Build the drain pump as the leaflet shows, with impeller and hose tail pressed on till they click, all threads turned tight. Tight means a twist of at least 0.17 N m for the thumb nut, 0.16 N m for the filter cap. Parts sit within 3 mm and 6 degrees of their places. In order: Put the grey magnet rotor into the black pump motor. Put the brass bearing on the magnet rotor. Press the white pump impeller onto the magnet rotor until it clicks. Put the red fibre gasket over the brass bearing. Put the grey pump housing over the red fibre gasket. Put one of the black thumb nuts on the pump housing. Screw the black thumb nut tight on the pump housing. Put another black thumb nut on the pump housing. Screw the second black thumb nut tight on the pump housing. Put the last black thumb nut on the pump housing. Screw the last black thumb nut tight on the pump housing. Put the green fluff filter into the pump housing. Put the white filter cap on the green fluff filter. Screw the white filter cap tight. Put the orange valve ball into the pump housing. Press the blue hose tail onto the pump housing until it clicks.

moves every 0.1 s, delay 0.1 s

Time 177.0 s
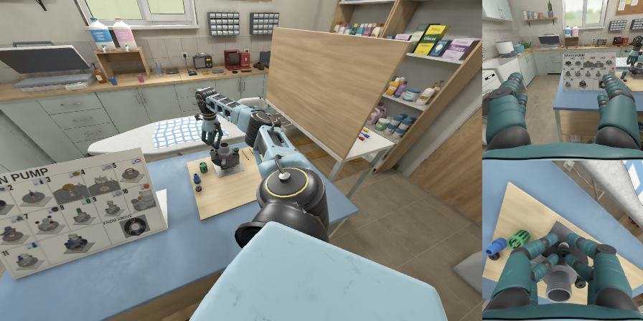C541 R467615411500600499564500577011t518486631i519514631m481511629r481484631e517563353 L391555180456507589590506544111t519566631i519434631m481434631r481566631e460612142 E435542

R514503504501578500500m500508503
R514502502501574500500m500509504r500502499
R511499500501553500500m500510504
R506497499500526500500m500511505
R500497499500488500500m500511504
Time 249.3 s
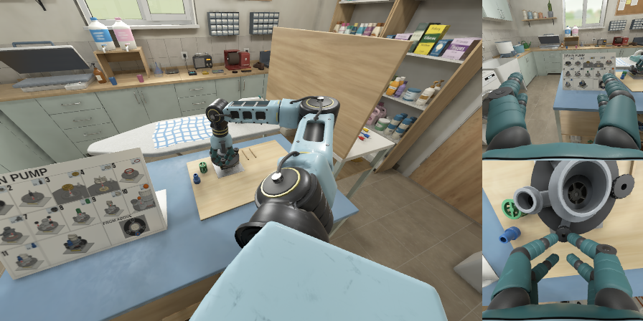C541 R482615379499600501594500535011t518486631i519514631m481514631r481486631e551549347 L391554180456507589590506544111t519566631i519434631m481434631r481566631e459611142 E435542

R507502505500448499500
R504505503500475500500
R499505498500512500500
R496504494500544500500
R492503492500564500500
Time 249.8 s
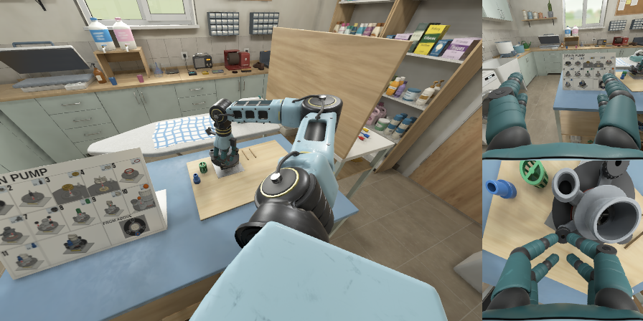C541 R484615381499600501557500582011t518486631i519513630m481514631r481486631e551548346 L391554180456507589590506544111t519566631i519434631m481434631r481566631e459611142 E435542

R490503493499574500500
R489503495499576501500
R488503497499577501500
R489503500499577501500t500499501i500500502
R488503502499578500500i500501502
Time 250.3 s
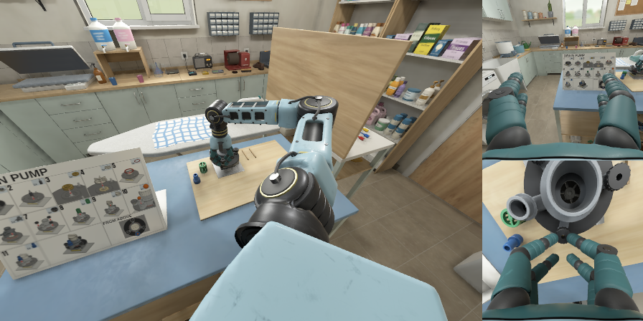C541 R480616379500600501600500500011t518486631i519514630m481514631r481486631e549550347 L391554180456507589590506544111t519566631i519434631m481434631r481566631e459611142 E435542

R489503504499578501500
R490502506499574501500
R493500505499553501500i500503502
R496497502500526500500
R501497497500488500500
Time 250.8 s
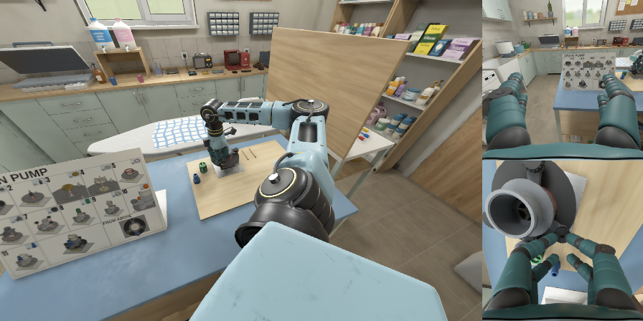C541 R476615381500600500553500415010t518485632i519512631m481514631r481486631e545552349 L391554180456507589590506544111t519566631i519434631m481434631r481566631e459611142 E435542

R505497494500457500500t500501499i500503501
R509498492500436500500
R511499492500428500500i500500499e510494496
R512499494500425500500i500499499e511495496
R512499497500424500500
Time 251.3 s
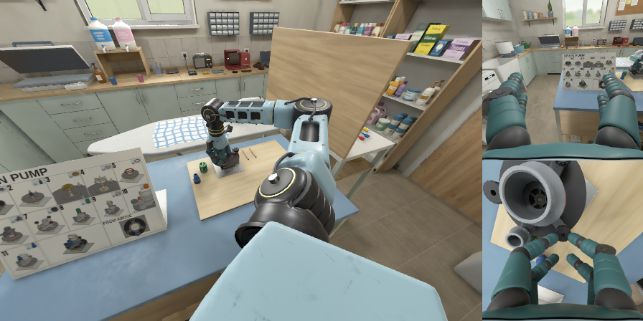C541 R478615379500600501588500452013t518486631i519515632m481514631r481486631e547551348 L391554180456507589590506544111t519566631i519434631m481434631r481566631e459611142 E435542

R512499500500424500500
R512500502500424500500
R511499505500424500500
R510500506500427500500
R507503505500447500500
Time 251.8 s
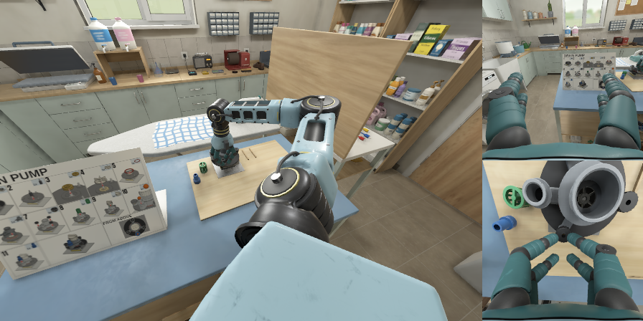C541 R483615380500600501584500554011t518486631i519514631m481514631r481486631e551549346 L391554180456507589590506544111t519566631i519434631m481434631r481566631e459611142 E435542

R504506502500475500500
R499505498500513500500
R495504494500544500500
R492503492499565500500
R490503493499574500500
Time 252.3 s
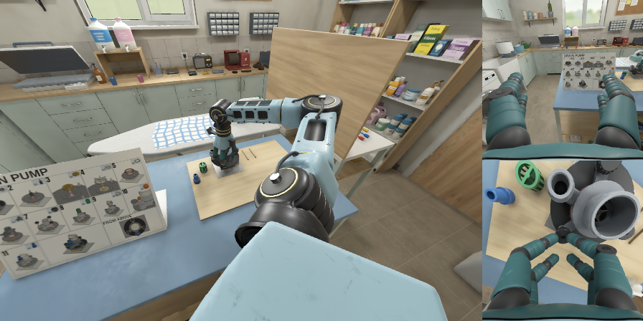C541 R483616381499600501567500574011t518486631i519514631m481514631r481486631e551548347 L391554180456507589590506544111t519566631i519434631m481434631r481566631e459612142 E435542

R489503495499576500500
R488503497499577500500
R488503500499577501500
R488503502499578501500
R490503504499577501500
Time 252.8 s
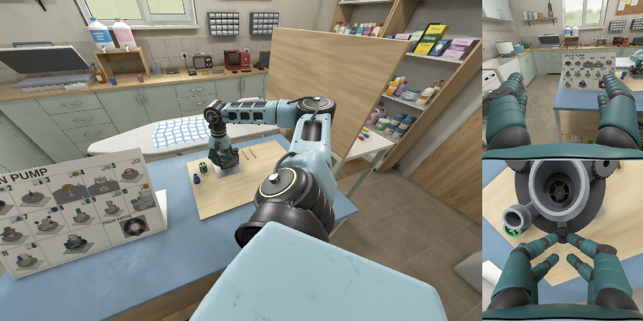C541 R479616379500600501598500478011t518486631i519513631m481514631r481486631e548550348 L391554180456507589590506544111t519566631i519434631m481434631r481566631e459611142 E435542

R491503506499573501500
R494503505499553500500t500499501
R496503503500531500500i500503502
hold
hold
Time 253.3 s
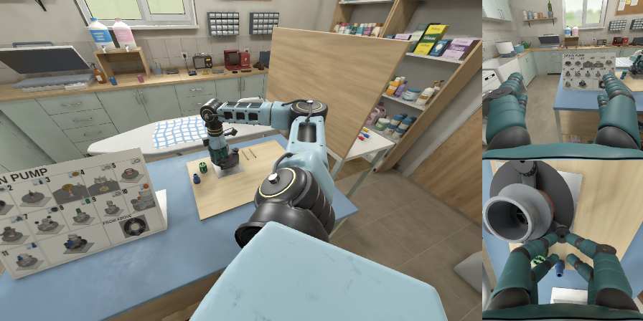C541 R476616382500600500547500412010t518486631i519513630m481514631r481486631e545553349 L391554180456507589590506544111t519566631i519434631m481434631r481566631e459611142 E435542

hold
Ri500504502
R499501499
R499498499
R501497497499487501500i500505502
R503497494500464501500
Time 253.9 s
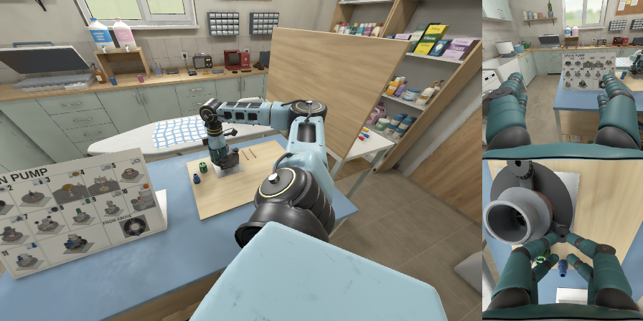C541 R476615382500600501543500410011t518486631i519513631m481514631r481486631e545553349 L391554180456507589590506544111t519566631i519434631m481434631r481566631e459611142 E435542

R507497492500443500500
R510498492500431500500t500500499i500499499
R511499493500426500500i500497499
R512499496500424500500
R513500498500424500500i500498499
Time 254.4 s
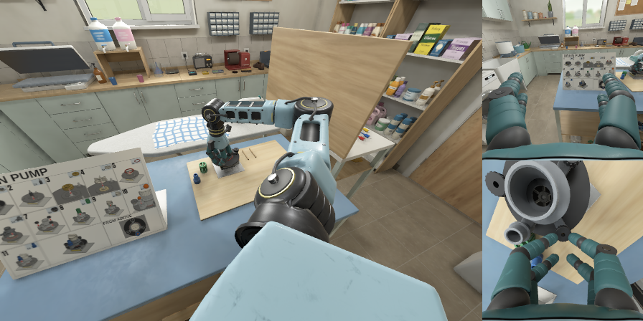C541 R478615379500600500592500461014t518486631i519516632m481514631r481486631e548550348 L391554180456507589590506544111t519566631i519434631m481434631r481566631e459611142 E435542

R513499501500424500500
R512499503500424500500
R511499505500423500500
R509501506500436500500
R506505504500459500500
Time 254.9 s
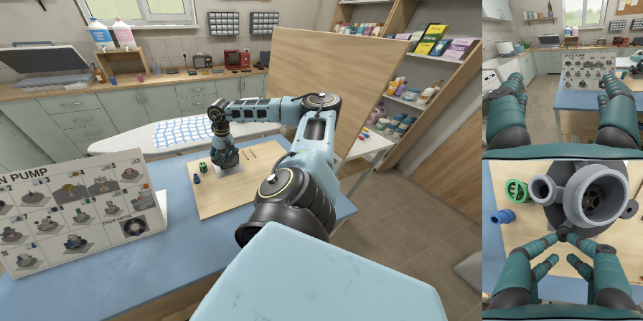C541 R483615380500600500584500554012t518486631i519514631m481514631r481486631e551547346 L391554180456507589590506544111t519566631i519434631m481434631r481566631e459611142 E435542

R501506500500494500500
R497504496500530500500
R493503493500556500500
R491503492500570500500i500501501e496508503
R490503494499576500500
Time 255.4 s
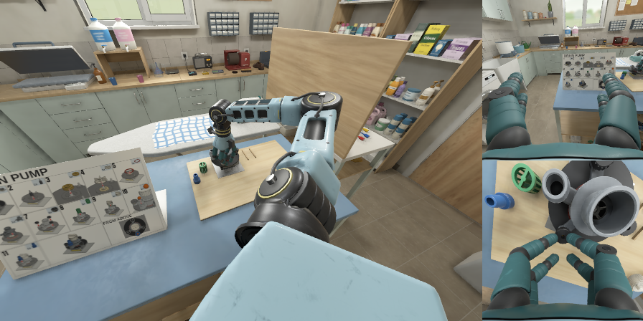C541 R483616380499600501574500567011t518486631i519513630m481514631r481486631e551547347 L391554180456507589590506544111t519566631i519434631m481434631r481566631e459611142 E435542

R489503496499577500500
R488503498499577501500
R488503501499577501500i500502502
R488503503499578501500
R490502506499578501500i500503502
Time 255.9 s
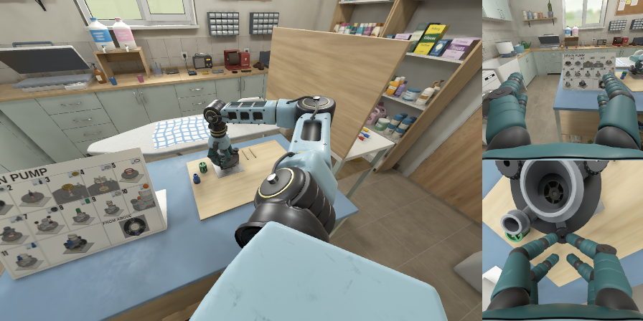C541 R479616380500600501595501468011t518485631i519513630m481514631r481486631e548550348 L391554180456507589590506544111t519566631i519434631m481434631r481566631e459611142 E435542

R492501506499565501500
R495498504500541500500i500504502
R498496500500507500500
R502496495500471500500i500505502
R506497492500445500500
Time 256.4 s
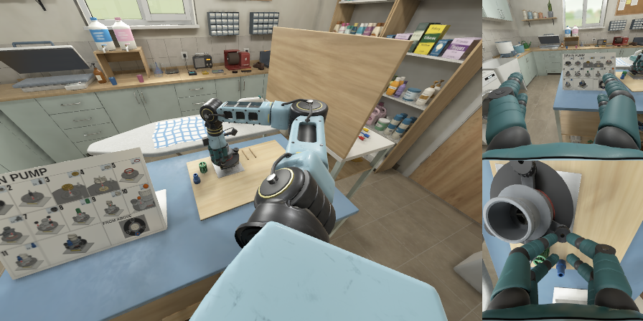C541 R476615381500600500548500412012t518485631i519514632m481514631r481486631e545552349 L391554180456507589590506544111t519566631i519434631m481434631r481566631e459611142 E435542

R510498491500431500500i500500499
R512499493500426500500i500498499
R512500496500424500500
R512500499500424500500
R512500501500424500500e508494496
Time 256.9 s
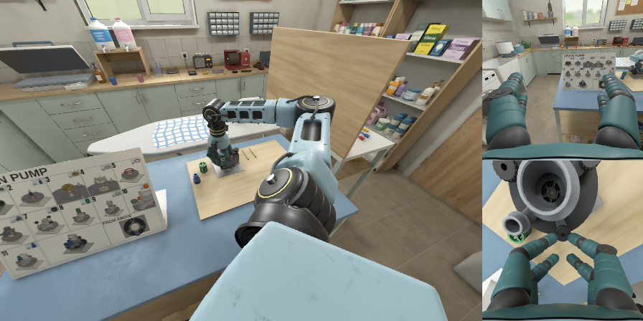C541 R479615379500600501598500482013t518485631i519515632m481514631r481486631e549549348 L391554180456507589590506544111t519566631i519434631m481434631r481566631e459611142 E435542

R512499503500424500500e506497497
R511499505500424500500
R509501506500436500500
R506505504500459500500
R502506500500494500500
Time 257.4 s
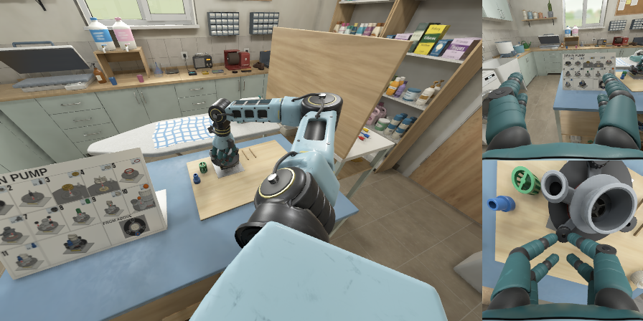C541 R484615380499600500564500577013t518485631i519515632m481514631r481486631e551547346 L391554180456507589590506544111t519566631i519434631m481434631r481566631e459611142 E435542

R497504496500530500500
R494503493500556500500
R491503492499570500500
R490503494499575500500
R489503496499577500500
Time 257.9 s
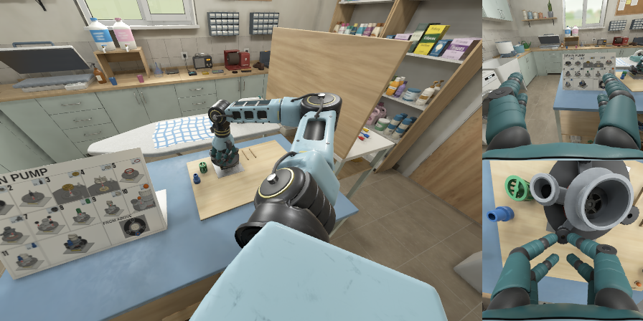C541 R482616380499600501586500551012t518485631i519514631m481514631r481486631e551547347 L391554180456507589590506544111t519566631i519434631m481434631r481566631e459611142 E435542

R488503498499577500500
R488503501499578501500
R489502503499578501500
R490502505499578501500
R492502505499564501500t500501501
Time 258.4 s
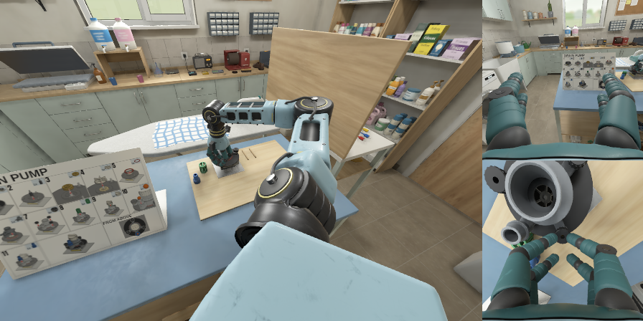C541 R478616380500600501586501448012t518485631i519513631m481514631r481486631e547550349 L391554180456507589590506544111t519566631i519434631m481434631r481566631e459611142 E435542

R495502504500541501500
R497502501500520500500i500502501
hold
Ri500502501
hold
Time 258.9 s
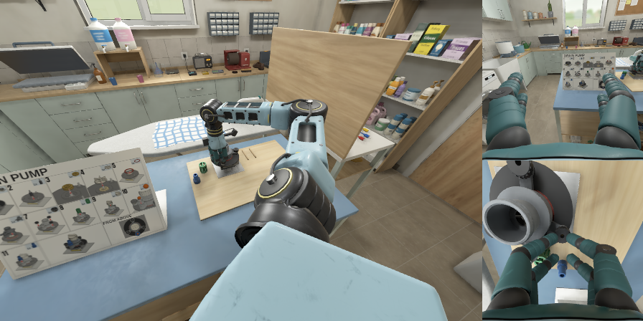C541 R476616382500600501544501410011t519486632i519513631m481514631r481486631e545552349 L391554180456507589590506544111t519566631i519434631m481434631r481566631e459611142 E435542

hold
R499499499t500501499i500503501
R500497498499497501500
R502496496499477501500
R505497493500453501500i500502501
R509498492500435500500t500499500i500499500
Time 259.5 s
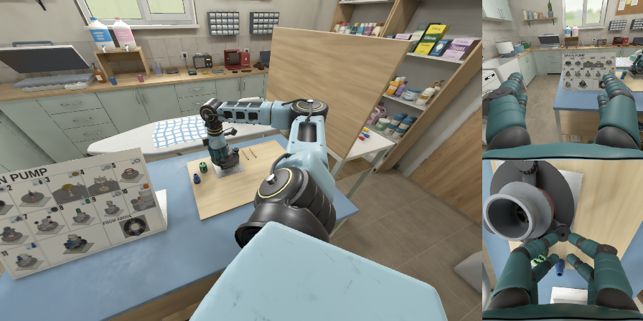C541 R476615381500600500555500416012t519487631i519516631m481514631r481486631e545552349 L391554180456507589590506544111t519566631i519434631m481434631r481566631e460611142 E435542

R511499492500427500500
R512499494500425500500e510494496
R512499497500424500500
R512499500500424500500
R512499502500424500500
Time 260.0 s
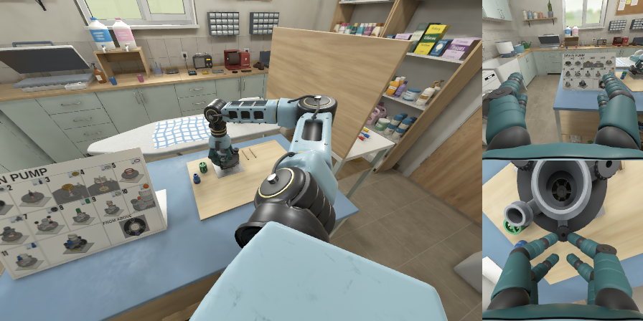C541 R480615379500600500600500504012t519486631i519515632m481514631r481486631e549549347 L391554180456507589590506544111t519566631i519434631m481434631r481566631e459611142 E435542

R512499505500424500500
R510500506500427500500
R507503505500447500500
R504506502500475500500
R499505498500513500500
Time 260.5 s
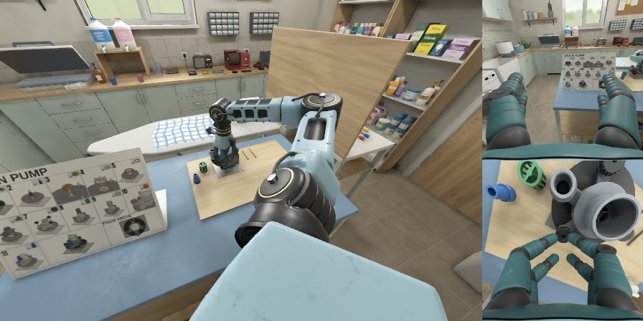C541 R484615381500600500555500583012t519486631i519515631m481514631r481486631e551547346 L391554180456507589590506544111t519566631i519434631m481434631r481566631e459611142 E435542

R496504494500544500500
R492503492500564500500
R490503493500573500500
R489503495499577500500
R488503497499578500500
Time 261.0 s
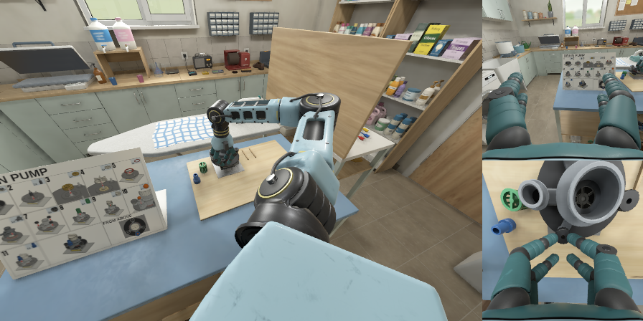C541 R481616380500600501595500532012t519486631i519514631m481514631r481486631e550547347 L391554180456507589590506544111t519566631i519434631m481434631r481566631e459611142 E435542

R488503499499578501500
R488503502499577501500
R490503504499577501500t500500501
R491502506499573501500
R493499505499554500500
